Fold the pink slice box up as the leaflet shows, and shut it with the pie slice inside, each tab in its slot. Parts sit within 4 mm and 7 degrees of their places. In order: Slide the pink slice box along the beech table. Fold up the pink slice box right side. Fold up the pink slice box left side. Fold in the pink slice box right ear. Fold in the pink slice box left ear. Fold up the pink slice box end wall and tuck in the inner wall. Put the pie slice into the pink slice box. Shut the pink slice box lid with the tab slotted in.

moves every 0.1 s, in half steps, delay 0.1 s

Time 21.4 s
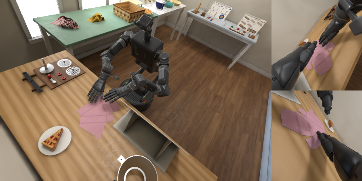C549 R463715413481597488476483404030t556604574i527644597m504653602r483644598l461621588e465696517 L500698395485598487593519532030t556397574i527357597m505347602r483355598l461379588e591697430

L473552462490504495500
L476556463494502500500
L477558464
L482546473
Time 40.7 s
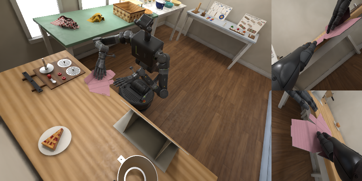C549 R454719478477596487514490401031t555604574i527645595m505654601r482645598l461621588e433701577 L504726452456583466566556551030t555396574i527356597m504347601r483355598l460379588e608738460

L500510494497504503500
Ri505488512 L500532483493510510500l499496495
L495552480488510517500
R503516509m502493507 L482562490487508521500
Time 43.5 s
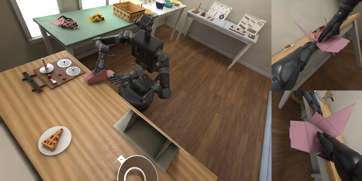C549 R454719479477596486514489402029t555604574i527643597m504653602r482645598l461621588e433701577 L498719459455589502582540542031t557396574i529355595m504346602r482355597l461380588e607720442

L564464475513510479500i498501502
Rm501494506 L567446475518512472500
Rm501494507 L566434474521514469500i498500500
Ri504489511 L564432472522516468500i499500500
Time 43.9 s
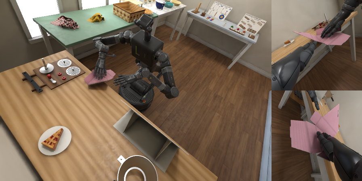C549 R454719479477596486514489402029t555604574i527643597m505652602r482645598l461621588e433701577 L510715455463593510586530541030t556396574i528356597m504346602r482355597l461380588e618708438

Rm501495506 L552442479516514474500
Rm501496505 L527468491509508486500
hold
Rm501496504
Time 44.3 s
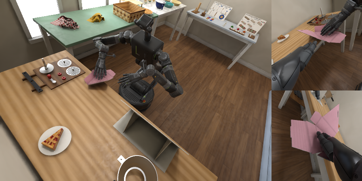C549 R454719479477596486514489402030t555604574i527644597m504653603r482645598l460621588e433701577 L522703451483596524594508534030t556396574i527356597m504346602r482355597l461379588e621697435

Rm501495505
hold
Rm501496504
Lt503502501i500502502
Lt518519511i499510510m500506505r501509508l500501500
Rl500499500 L500498500t521547530i498518517m501521516r503550523l502520513
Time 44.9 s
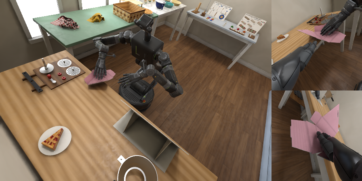C549 R454719479477596486514489402030t555604574i527644597m504653602r482645598l460621588e433701577 L522704451483596524594508534030t556397574i527357597m504346602r482355597l461379588e621697435

Lt500574543i498526520m502537520r506592503l511560511
Rl500499500 Lt457589539i498526516m502536515r507589463l516576481
Rl499504495 Lt445570521m501523507r505550451l513554459
Lt456541504i499510505m500511502r502513469l510520462
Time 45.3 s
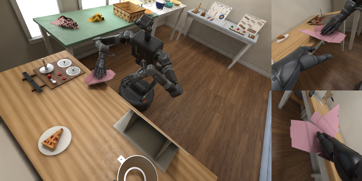C549 R454719479477596486514489402030t555604574i527644597m504653602r482645598l461618591e433701577 L522703451483596524594508534072t562470620i524384619m506382623r488448602l469442598e621697435

Ri504488511 Lt479518497r500502491l505502483
Lt491507498r500500494
Lt496503499l500500498
Rm501497504 L494494497497504506500t498492501i500509501m500506500
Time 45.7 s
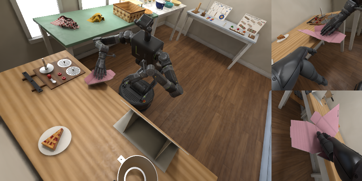C549 R454719479477596486514489402030t555604574i527643597m504653602r482645598l461620589e433701577 L522703451483596524594508534096t517511624i523394624m506393625r490461570l479461561e621697435

L482484490491514514500t499489501i500514501m500511500
L472476482482522522500t499489500i500514500m500513500r500500499
Ri504488512m501498502 L467474479481526526500t500489500i500512500m500513500
L465474478479526528500t500488500i500513500m500512500
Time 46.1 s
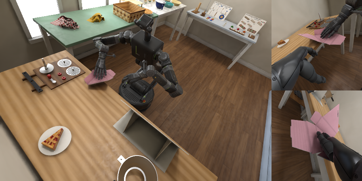C549 R454719479477596486514489402030t555604574i527644597m504653602r482645598l460620588e433701577 L519701449477595520595517526080t515501624i523408625m506404625r490460567l478461560e620698435

L465474478481526526500t500487500i500513500m500512500
Ri504488511m501496504 L467474479479526528500t500488500i500512500m500512500
L467474476479526528500t500489500i500512500m500512500
L467474476481526529500t500490500i500506500m500512500
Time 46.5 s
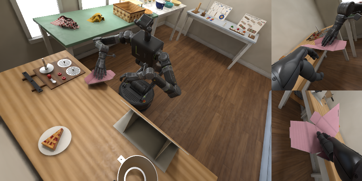C549 R454719479477596486514489402030t555604574i527644597m504654602r482645598l460621588e433701577 L511696444463592513593536505050t515486624i523423625m506419625r490460566l478461559e618701435

Ri504488511 L467474476482526528500t500491500i500505500m500507500
L468474478481526526500t500497500i500503500m500505500
L467474476479526528500t500497500m500503500
L467476476479526528500t500495499i500503500m500503500
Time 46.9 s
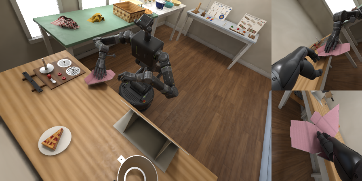C549 R454719479477596486514489402030t555604574i527643597m504653602r482645598l460621588e433701577 L504691439448585509583552483030t515476624i523432625m506430625r490460566l478461559e613705435

L465476478479526528500t500499500i501500500m500501500
L465476478479526528500t500495499i500503499m500503499
Ri504488512 L467474476479526528500t500501500i500499500m500499500
L467476476481526526500m500499500
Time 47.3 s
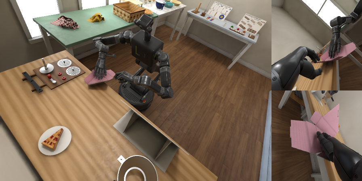C549 R454719479477596486514489402030t555604574i527643597m504653602r482645598l460621588e433701577 L497686434435575509567563461024t515473624i524434625m506433625r490460566l478461559e603709436

L465476475481526526500
L464480476481524526500
Ri504488511 L462484481481522524500
L461496488487516518500
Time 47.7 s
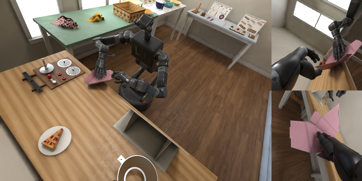C549 R454719479477596486514489402030t555604574i527644597m504653602r482645598l460621588e433701577 L490681429424564512547567442026t515474624i524433625m506432625r490460566l478461559e590710436

L458508496491512511500
L458520502494506505500
L459522506
L463524507
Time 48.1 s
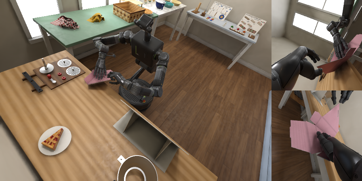C549 R454719479477596486514489402030t555604574i527644597m504653602r482645598l460621588e433701577 L481682427420557515535566434026t515474624i524433625m506432625r490460566l478461559e580710437

Rl500499500 L469520508e483502505
L476516506
Rl500502497 L487508504
hold
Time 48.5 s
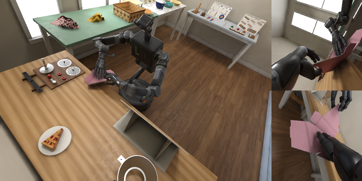C549 R454719479477596486514489402030t555604574i527644597m504653602r482645598l461619590e433701577 L475686428420557515535566434026t515474624i524433625m506432625r490460566l478461559e576710438

Rm501497504l499504495
hold
hold
Lt500498500i500503500m500503500
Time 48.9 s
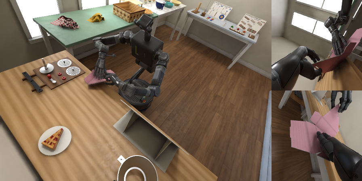C549 R454719479477596486514489402030t555604574i527644597m504654602r482645598l461620589e433701577 L474687429419557515535566434026t515474624i524433625m506432625r490460566l478461559e576711438

Ri504487512m501498503 Lt500496500i500504500m500504500
Rm501497503 Li500505500m500504500
Rm501496504 Lt500497500i500505500m500504500
Lt500497500i500505500m500504500
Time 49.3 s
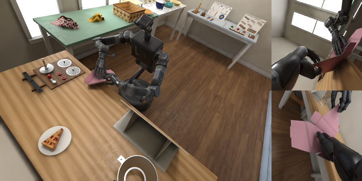C549 R454719479477596486514489402030t555604574i527644597m504654602r482645598l461620589e433701577 L474687429419557515535566434019t515471624i524437625m506436625r490460566l478461559e576711438

Rm501497503 Li500505500m500504500
Lt500497500i500505500m500504500
Lt500497500i500505500m500504500
Lt500497500i500505500m500504500
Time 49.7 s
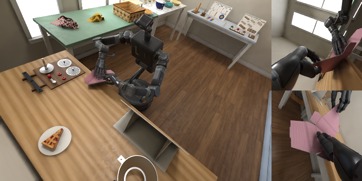C549 R454719479477596486514489402030t555604574i527643597m504653602r482645598l460620589e433701577 L474687429419557515535566434011t515468624i524443625m506441625r490460566l478461559e576711438

Lt500497500i500505500m500504500
Lt500497500m500504500
Lt500496500m500505500
R500512506
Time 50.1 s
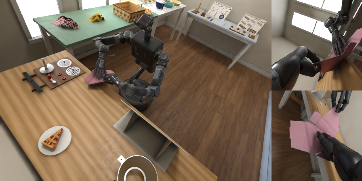C549 R454719479477596486514489402030t555604574i527643597m504653602r482645598l460620588e433701577 L474687429419557515535566434002t515464624i524448626m506446625r490460566l478461559e576711438

R500494506 Lt501491497i498506498m500503498r500500499
R500476506513500502500 Lt503475488i496515493m499510493r500500497l501499498
R501460504i503489510m500498503 Lt505462478i494522489m498517488l501499497
R501448507i501491507m499501499 Lt505461476i493522488m498518488r500500497
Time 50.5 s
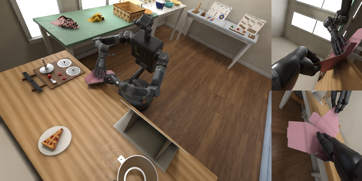C549 R454717479477597489514492401026t555604574i529639602m505651604r482645598l460621588e433699576 L474687429420558515535566434000t516461624i524450626m506449624r490460565l478461559e576711438

R504436516503504497500i499501499m499502498 Li492522488r500500497l501500498
R508434526500510492500i497507494m500502497 L500498500i493523488m498517489r500500497l501499498
R515450530499516484500i497509492 L490496495496500498500r500500497l500500498
R522470529496522479500i498508493m500501499 L480494491494500497500r500500497l500500498
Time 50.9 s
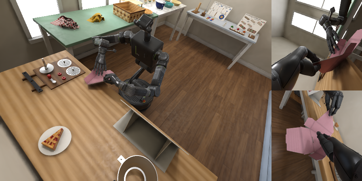C549 R455706482479597491511493401025t555604574i529635605m504653603r482645598l460621588e431694574 L474687428419557515535566434000t516460623i524450626m506450624r490460561l479460556e576710438

R529484528495526474500i499506495 L475492488493500496500
R532488525495528472500 L476492487490500495500i493524487r500499498l500499498
R535490522495528472500 L476490487490500495500
R533488521495528472500i500501498e500502511 L475492485490500495500
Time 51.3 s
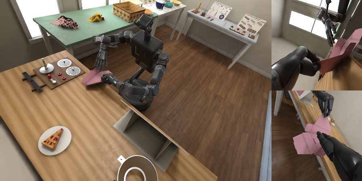C549 R460702487494599491493490401030t555604574i527644597m505654602r482645598l460621588e431694576 L469686426421560513536562431000t516460623i524450626m506450624r490460558l479460553e571706438

R535488519495528472500 L473494487490500495500m498517490r500499499l500499498
R533486518494528470500i500500499 L473492489490498495500
R532484516494528470500i500499501 L475490488490498495500
R529484516495530472500 L475490488490500495500t505462477r499499499
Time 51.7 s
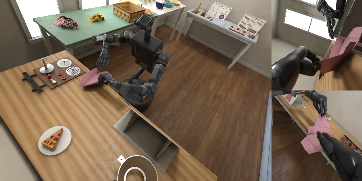C549 R466700490509599487475490404030t555604574i527644596m505654602r482645598l460621588e431694578 L465685423423563509538558427000t516460623i524450626m506450624r490459557l478459551e565699437

R527484513494530473500l500502497 L475492488490500495500
R522488509494528473500 L475492488490500495500
R514492506491528473500 L475492488490498495500
R507496502491528473500 L476492489490498495500
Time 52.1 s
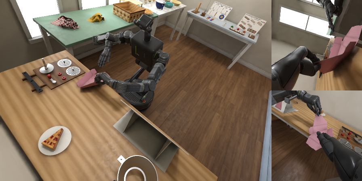C549 R473696493526594478452493413030t555604574i527643597m505654602r482645598l461621588e432696578 L459683420425566505540551424000t516460623i524450626m506450624r490458556l478458551e559692438

R499500499489530474500
R496504496488528476500
R493504496488528476500
R492502494487528474500 L503498500
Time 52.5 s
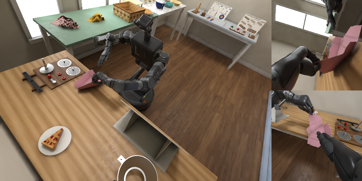C549 R473696492536587467436497423030t555604574i527643597m505654602r482645598l461621588e433699581 L455682419426568502541547422000t516460623i524450626m506450624r490458556l478458551e556688438

R487500493487530474500
R487502493488530476500
R485504493488528476500
R480510491487526474500
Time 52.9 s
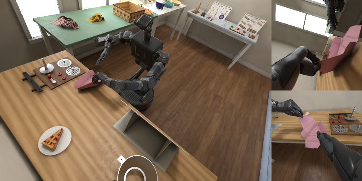C549 R471697490543575450421504439030t555604574i527643597m505654602r482645598l461621588e434704585 L455682418426568502542547422000t516460623i524450626m506450624r490458556l478458551e556688438

R472522488487526471500
R469530488488522473500
R480522494492514483500
R493508498
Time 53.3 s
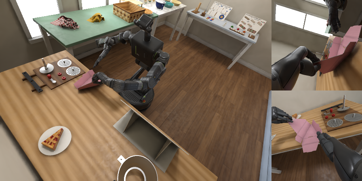C549 R466700487546562436413515453030t555604574i527643597m505654602r482645598l461621588e438710590 L455682418426568502541547422000t516460623i524450626m506450624r490458556l478458551e556688438

hold
hold
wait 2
R504498499
hold
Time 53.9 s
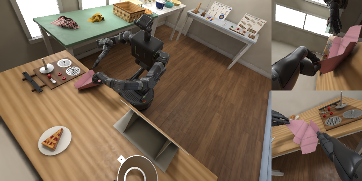C549 R465701487546559434413517455030t555604574i527643597m504654602r482645598l461621588e438711592 L455682418426568502542547422000t516460623i524450626m506450624r490458556l478458551e556688438

hold
hold
R495502483l500499500
R491506464499498501500
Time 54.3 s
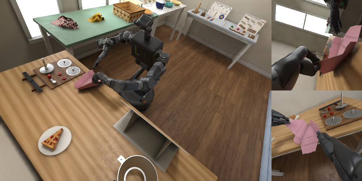C549 R465701487546560434413517455030t555604574i527643597m504654602r482645598l461621588e439711591 L455682418426568502542547422000t516460623i524450626m506450624r490458556l478458551e556688438

R498504455l499502497
R512500458500498500500l499504495e500506450
R524494461
R526492464
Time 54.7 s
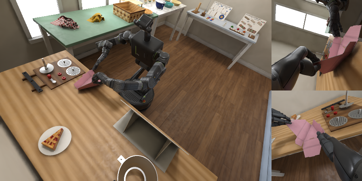C549 R465702478547559435413517453030t555604574i527643597m504654602r482645598l461620589e439713584 L455682418426568502542547422000t516460623i524450626m506450624r490458556l478458551e556688438

R522488462m500500499 Lm498516490r500499499
R517488459
R507488458m501499500
R495490460m501499502
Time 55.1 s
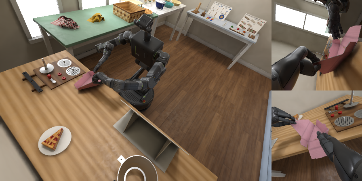C549 R469701470547559434413517454030t555604574i527643597m503654600r482645598l461620589e440714573 L455682418426568502542547422000t516460623i524450626m506450624r490457556l478458550e556688438

R483490464
R475488474m501499502
R481490485
R497494500m501500499
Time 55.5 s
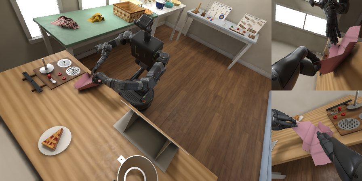C549 R465699464547560435413517454029t555604574i527643597m504653603r482645598l461620588e440713566 L455682418426568502542547422000t516460623i524450626m506450624r490457556l478458550e556688438

R533500524m501501499
R567502544
R585502541e509510489
R589502518m499500500e514508462
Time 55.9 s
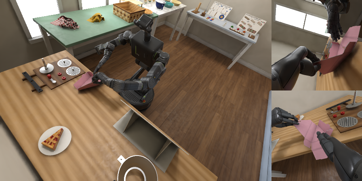C549 R472699469546559434413517454030t555604574i527643597m505654602r482645598l461621588e440714567 L455682418426568502542547422000t516460623i524450626m506450624r490457556l478458550e556688438

R588504480e526508429
R586506451e538510406 Lt504462478i492525486m499515491
R588506436e547506398
R587506434e549502404
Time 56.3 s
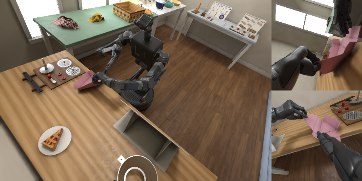C549 R489700464547559434413517454030t555604574i527643597m504654602r482645598l461621588e445716555 L455682418426568502542547422000t515460623i524450626m505450624r490457556l478458550e556688438

R574504436e548498419
R554504441
R520502451
R490502463
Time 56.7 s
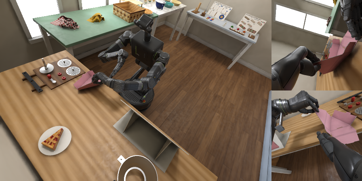C549 R503702451547560435413517453030t555604574i527643597m504654602r482645598l461621588e454715538 L456682418426568502541547422000t515460623i524450626m505450624r490457556l478458550e556688438

R469498482
R463496502
R461494517
R460494524e472496535
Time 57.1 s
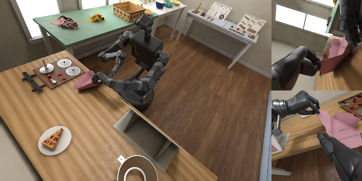C549 R497702448547560435413517453030t555604574i527643597m504654602r482645598l461621588e454715538 L455682418426568502541547422000t515460623i524450626m505450624r490457556l478458550e556688438

R458490523m500501499
R457490516
R457490504m500501498
R459490495m500500499
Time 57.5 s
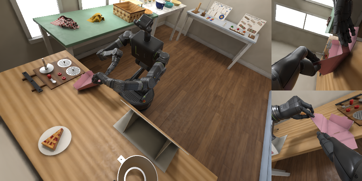C549 R489701451547559435413517453030t555604574i527643597m504654602r482645598l461621588e449714545 L455682418426568502542547422000t515460623i524450626m505451624r490457556l478458550e556688438

R465488483m500501498l500499500
R472488477m500501499
R485492481l499502497
R497494497l499504495
